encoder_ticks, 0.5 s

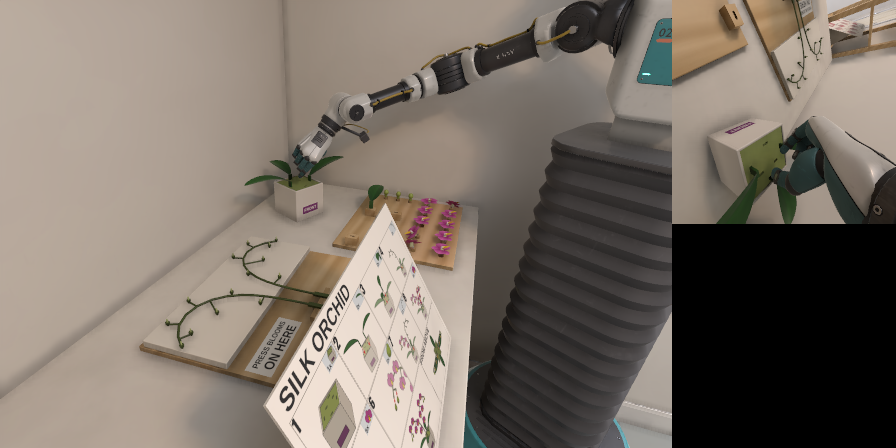R joints -9 69 71 73 -36 -62, 368 -730 943, 10 -58 -81, 86 45 -22, 13, tips 15 27 124, 15 67 126, 6 43 74, -10 40 66, -21 39 59. Torso joints 455. Base. Camera 1012 159 1333, -58 -67 -46, -76 65 2
1948,2829,2851,2876,1642,1347,13,15,27,124,15,67,126,6,43,74,-10,40,66,-21,39,59,455,0,0,2048

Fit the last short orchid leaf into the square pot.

1981,2885,2802,3134,1418,1019,13,15,27,124,15,66,125,6,43,74,-10,40,66,-22,40,59,455,0,0,2048
